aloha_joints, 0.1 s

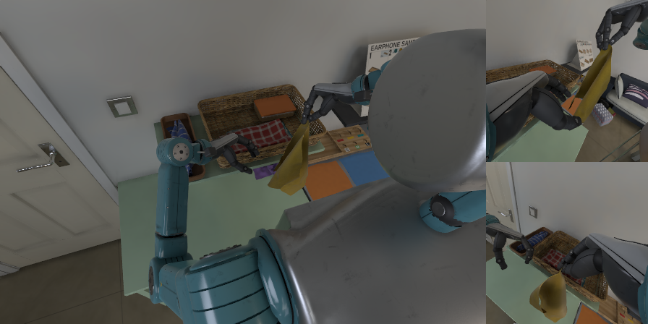R joints 76 47 -60 139 64 -83 87, 354 -74 653, -6 41 -91, 99 14 0, 0, tips 13 48 123, 22 48 125, 5 51 126. L joints 16 21 -9 115 79 -86 20, 345 75 540, -47 -66 -58, -82 58 0, 48, tips 15 -16 125, 21 -78 125, 4 -79 125. Torso joints 606. Base. Camera -12 260 1095, 53 -24 -81, -33 -94 6
[0.274, 0.359, -0.154, 2.015, 1.382, -1.503, 0.354, 0.50, 0.015, -0.016, 0.125, 0.021, -0.078, 0.125, 0.004, -0.079, 0.125, 1.321, 0.814, -1.041, 2.434, 1.121, -1.451, 1.525, 0.00, 0.013, 0.048, 0.123, 0.022, 0.048, 0.125, 0.005, 0.051, 0.126, 0.606, 0.000, 0.000, 0.000]

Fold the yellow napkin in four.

[0.197, 0.352, -0.112, 1.992, 1.412, -1.460, 0.318, 0.52, 0.015, -0.014, 0.125, 0.021, -0.080, 0.125, 0.004, -0.080, 0.125, 1.321, 0.814, -1.041, 2.434, 1.121, -1.452, 1.526, 0.00, 0.018, 0.069, 0.112, 0.018, 0.030, 0.116, 0.005, 0.042, 0.121, 0.606, 0.000, 0.000, 0.000]
